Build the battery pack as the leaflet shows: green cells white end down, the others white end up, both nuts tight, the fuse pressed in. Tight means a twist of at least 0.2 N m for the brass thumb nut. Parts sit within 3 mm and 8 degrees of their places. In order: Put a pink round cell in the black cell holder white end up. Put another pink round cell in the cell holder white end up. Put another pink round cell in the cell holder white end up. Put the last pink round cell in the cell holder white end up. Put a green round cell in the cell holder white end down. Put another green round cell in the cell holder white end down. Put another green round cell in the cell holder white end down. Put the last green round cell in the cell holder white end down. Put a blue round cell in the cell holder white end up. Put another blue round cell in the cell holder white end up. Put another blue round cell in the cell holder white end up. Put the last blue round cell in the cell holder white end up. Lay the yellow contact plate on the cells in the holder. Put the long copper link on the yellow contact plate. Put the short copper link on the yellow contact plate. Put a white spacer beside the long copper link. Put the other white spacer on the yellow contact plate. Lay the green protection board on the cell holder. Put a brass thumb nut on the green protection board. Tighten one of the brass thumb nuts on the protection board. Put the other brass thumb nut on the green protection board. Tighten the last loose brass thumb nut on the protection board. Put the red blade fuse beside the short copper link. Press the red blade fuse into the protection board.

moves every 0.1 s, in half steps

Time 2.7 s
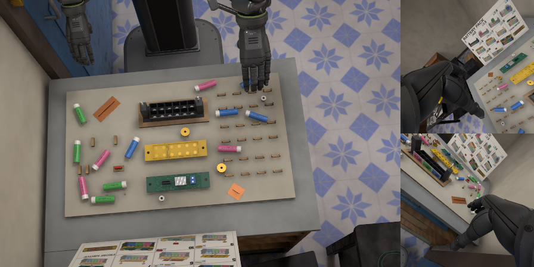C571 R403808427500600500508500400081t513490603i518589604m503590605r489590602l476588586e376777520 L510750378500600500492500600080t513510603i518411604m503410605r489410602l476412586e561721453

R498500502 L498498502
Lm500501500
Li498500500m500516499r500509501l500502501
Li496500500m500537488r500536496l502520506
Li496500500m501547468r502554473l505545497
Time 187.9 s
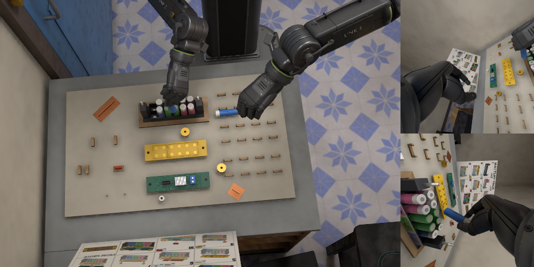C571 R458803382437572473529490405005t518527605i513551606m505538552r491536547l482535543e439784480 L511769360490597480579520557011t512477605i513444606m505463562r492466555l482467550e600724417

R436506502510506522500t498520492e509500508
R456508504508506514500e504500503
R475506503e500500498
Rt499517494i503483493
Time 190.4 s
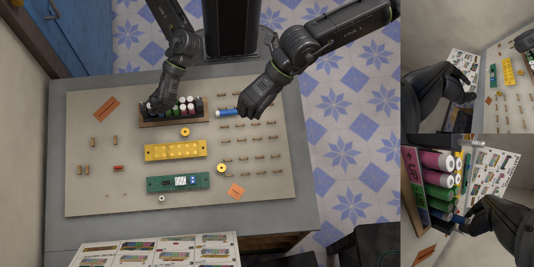C571 R446814382421558481527504404006t513526605i513552606m505538552r491536547l482535543e441785480 L511769360490597480579520557011t512477605i513444606m505463562r492466555l482467550e600724417

hold
hold
hold
Rt499510497
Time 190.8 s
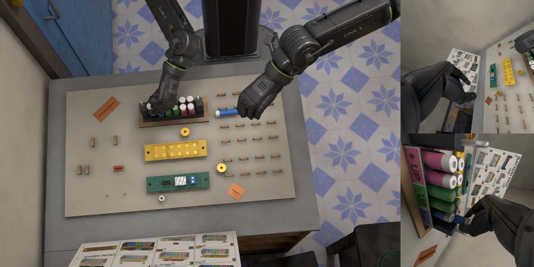C571 R446815382421558481527504404006t513526605i513552606m505538552r491536547l482535543e441785480 L511769360490597480579520557011t512477605i513444606m505463562r492466555l482467550e600724417

R502500502
hold
R502502502
R502504502
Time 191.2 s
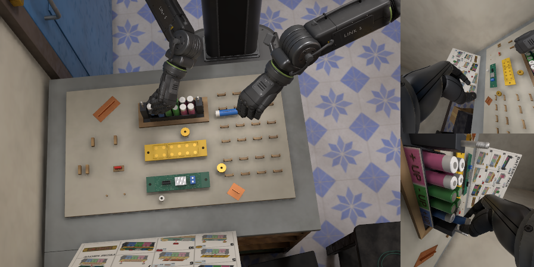C571 R447815382421558481527504404006t512527604i513552606m505538552r491536547l482535543e442785480 L511769360490597480579520557011t512477605i513444606m505463562r492466555l482467550e600724417

R502506502
R500508502
R500508502
R500510502
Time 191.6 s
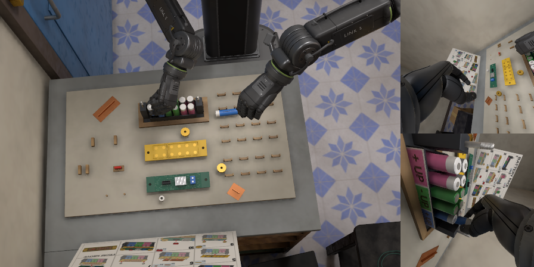C571 R447817382421558480527504404006t511527604i513552606m505538552r491536547l482535543e442785480 L511769360490597480579520557011t512477605i513444606m505463562r492466555l482467550e600724417

R499512504
R500498502t504511497i503487495
Rt505512497i502485495
hold
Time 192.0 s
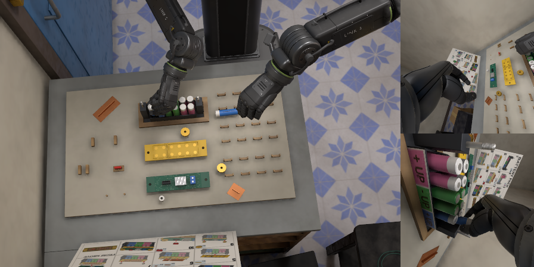C571 R447817382421559481527504404005t511527604i513551605m505538552r491536547l482535543e442785480 L511769360490597480579520557011t512477605i513444606m505463562r492466555l482467550e600724417

Ri502487496
hold
hold
R500490502t502510497i501490496
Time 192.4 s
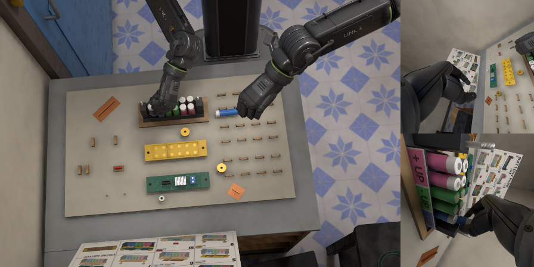C571 R447817382421558481527504404005t512527605i514551606m505538552r491536547l482535543e442785480 L511769360490597480579520557011t512477605i513444606m505463562r492466555l482467550e600724417

R500486502
R500486502i501490497
hold
hold
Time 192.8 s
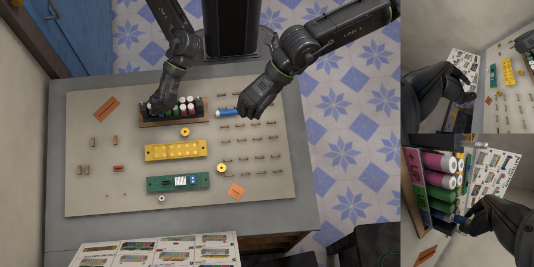C571 R447815382421559481527504404006t513527605i513552606m505538552r491536547l482535543e442785480 L511769360490597480579520557011t512477605i513444606m505463562r492466555l482467550e600724417

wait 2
R499498504
R497500504
R497502506
R497506504
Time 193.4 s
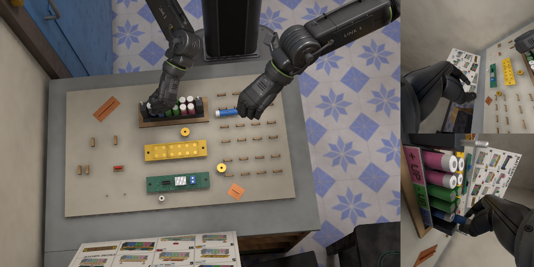C571 R446815382421558481527504404006t513527605i513552606m505538552r491536547l482535543e442785480 L511769360490597480579520557011t512477605i513444606m505463562r492466555l482467550e600724417

R499508504
R500510502
R502510502
R502510502500500502500
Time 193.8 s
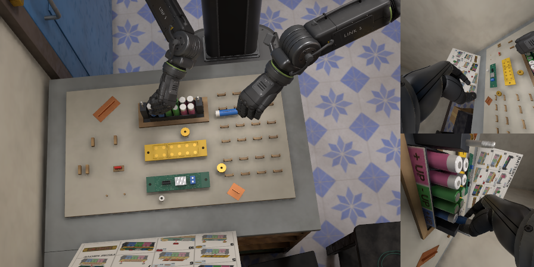C571 R446817382421558481527504404006t513527605i513552606m505538552r491536547l482535543e442785480 L511769360490597480579520557011t512477605i513444606m505463562r492466555l482467550e600724417

R502510502
R502510502497500504500
R502512502
R501512504497500504500e493498493
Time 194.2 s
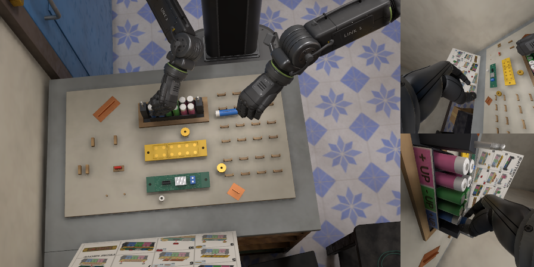C571 R446819382420557480527504404006t513527605i513552606m505538552r491536547l482535543e442785480 L511769360490597480579520557011t512477605i513444606m505463562r492466555l482467550e600724417

R501512504e489498492
R502510502499500504500
R502510502
hold
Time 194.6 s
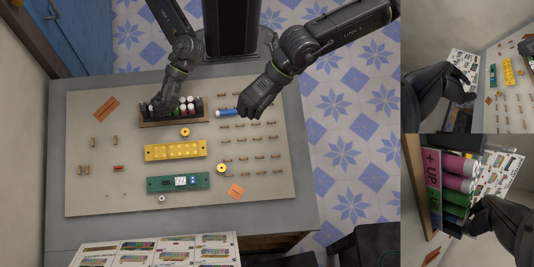C571 R447821382419555480527504404006t513527605i513552606m505538552r491536547l482535543e441784479 L511769360490598480579520557011t512477605i513444606m505463562r492466555l482467550e600724417

hold
hold
hold
Rt501505499i501494498
Rt501500500i500499500
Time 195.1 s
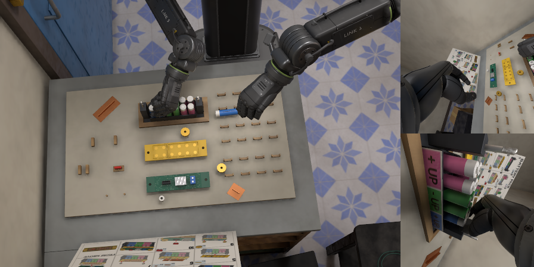C571 R447821382419555480527504404006t512527604i513552606m505538552r491536547l482535543e441784479 L511769360490597480579520557011t512477605i513444606m505463562r492466555l482467550e600724417

Rt500499500i500501500
Rt500498500i500502500
Ri500502500
Rt501497500i500503500
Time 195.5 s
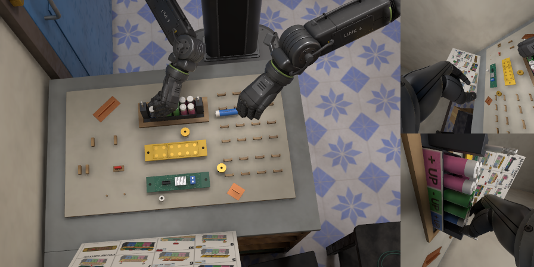C571 R447821382419555480527504404009t512524605i513554606m505538552r491536547l482535543e441784479 L511769360490597480579520557011t512477605i513444606m505463562r492466555l482467550e600724417

Rt501497500
hold
Rt501498500
Rt500500499
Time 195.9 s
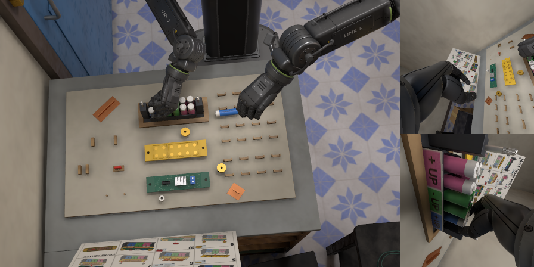C571 R447821383419555480527504404013t513521605i513556606m505538552r491536547l482535543e441784479 L511769360490597480579520557011t512477605i513444606m505463562r492466555l482467550e600724417

R500490502t500501500
R500476502t500501500
R504456503499498496500m500500501r500499501l500499501
R512438502498496489500t500501500m500499505r500499504l500500502
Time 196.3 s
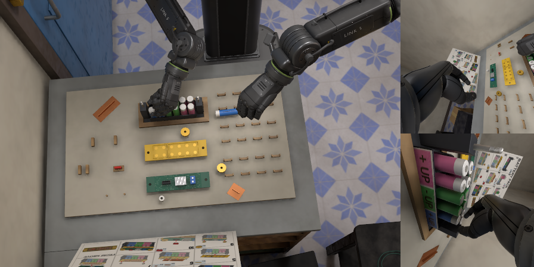C571 R447817383420556479527503404013t513522604i513557606m505538553r492535548l482535543e441784480 L511769360490597480579520557011t512477605i513444606m505463562r492466555l482467550e600724417

R532428504498494479500r500499503l500499503
R558430505497492471500m500500505r500499506l501498505
R582442506497494461500m500501503r500499504
R597458506498496455500i500499499m500501503r500499504l500500502
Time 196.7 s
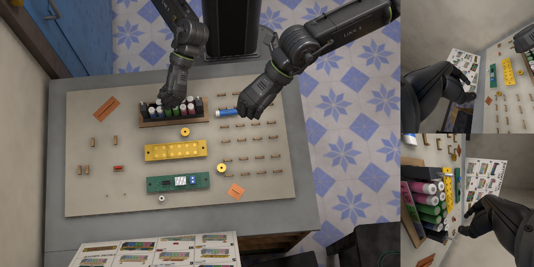C571 R457807383432569476531497405012t513523604i513557606m506538559r492534554l482533548e443785481 L511769360490598480579520557011t512477605i513444606m505463562r492466555l482467550e600724417

R603472506501500451500m500500502r500500502l500500501
R607482506502504449500l500500501e561506489
R607490506504506448500i499500500m500500501r500500501
R605496504506510446500m500500501l500500501
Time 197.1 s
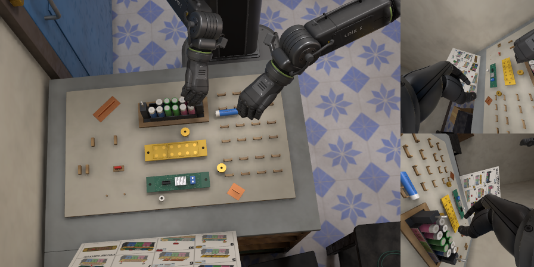C571 R476804384454586478527490404011t513523604i513556605m506538560r492534555l482533549e453786480 L511769360490597480579520558011t512477605i513444606m505463562r492466555l482467550e600724417

R605506506510512447500e551500479
R603516504512512447500e530500469
R597534504514512450500m500499501e513500466
R583558504517512452500e499500465
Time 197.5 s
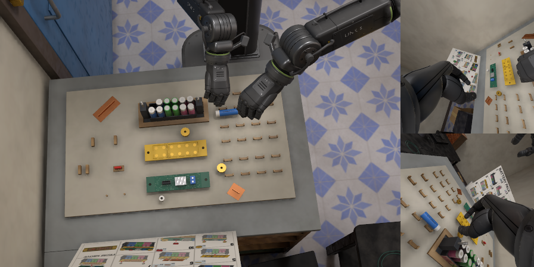C571 R492807384477596486518490402011t513523604i512556605m506537561r492534556l482533550e460786476 L511769360490597480579520557011t512477605i513444606m505463562r492466555l482467550e600724417

R563574502518512459500e497500473
R540580502519510467500m500500501e494500478
R522574502515508476500e482500478
R510560502511504484500e468500476
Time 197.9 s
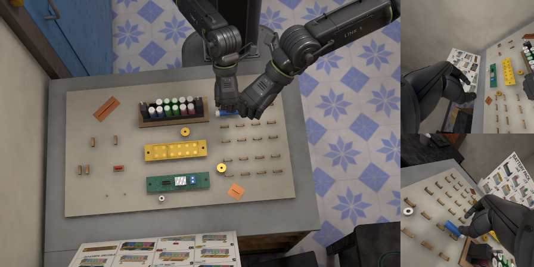C571 R502821385497600498510498401011t513523604i512556605m506537562r492534556l482533550e459786472 L511769360490597480579520557011t512477605i513444606m505463562r492466555l482467550e600724417

R502540502e468500477
R498522502e479500484
hold
hold
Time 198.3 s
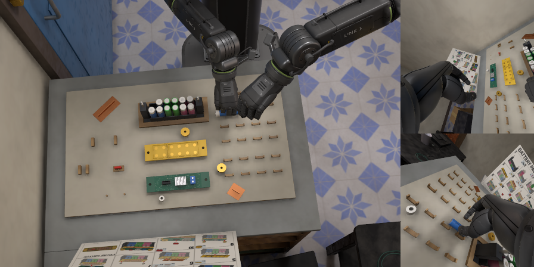C571 R502825385500600500510500400011t513523604i512556605m506537562r492534556l482533550e455786469 L511769360490597480579520557011t512477605i513444606m505463562r492466555l482467550e600724417

hold
hold
R500510502e495500493
R498522502e488498489
R498534500500502500500e479498482
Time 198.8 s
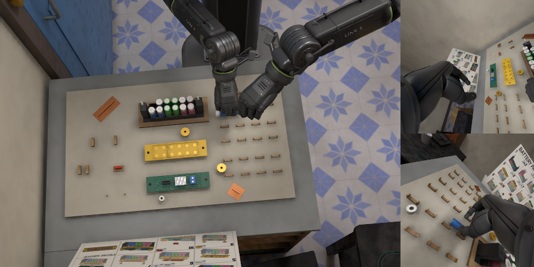C571 R502827385500600500510500400011t513523604i512556605m506537562r492534556l482533550e454786469 L511769360490597480579520557011t512477605i513444606m505463562r492466555l482467550e600724417

R498540500e476496477
R498536502e476496477
R500528502e481496482
R500518502e488498488
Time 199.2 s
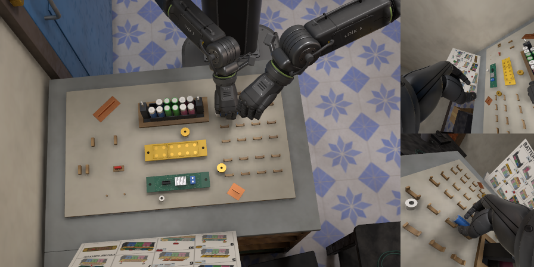C571 R502833384499600500509500400011t513523604i512556605m506537562r492534556l482533550e450785466 L511769360490597480579520557011t512477605i513444606m505463562r492466555l482467550e600724417

R500508502
hold
hold
Rt500503500i500497500
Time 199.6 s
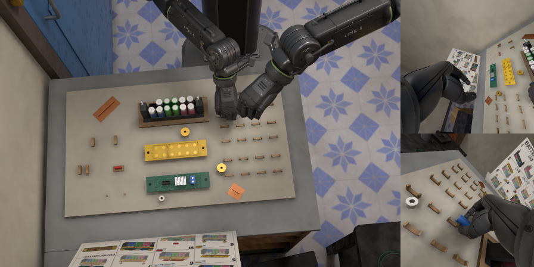C571 R502834384500600500509500400011t513523604i512556605m506537562r492534556l482533550e450785465 L511769360490597480579520557011t512477605i513444606m505463562r492466555l482467550e600724417

Rt500505500i501495500
hold
Rt500501500i501495500
Rt501507498i501494498m500500499r500500499
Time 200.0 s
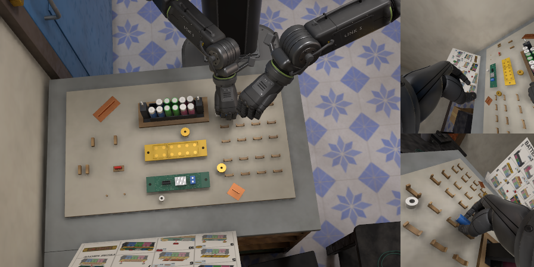C571 R502834384500600500509500400007t513525605i513553606m506537563r492534556l482533550e450785465 L511769360490597480579520557011t512477605i513444606m505463562r492466555l482467550e600724417

Rt501514495i502487495m500500497r500500498l501500498
Rt502520492i503482492r500500497
R500494502t502519493m500500497
R500490502i503482493m500500497r500500498l500500498e488498488
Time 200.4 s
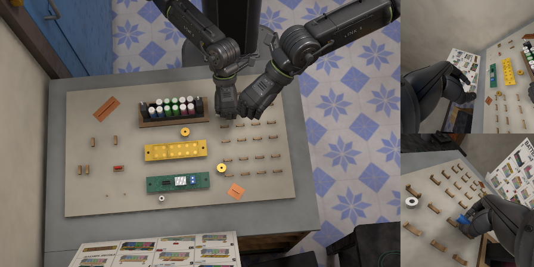C571 R502834385500600500509500400005t513527604i514552605m506537559r492534553l482533548e450785465 L511769360490597480579520557011t512477605i513444606m505463562r492466555l482467550e600724417

R500484502r500500498e481496482
R498480502m500500497r500500498l500500498e479496482
R500480502e486496487
R498484502m500500497r500500498l500501498
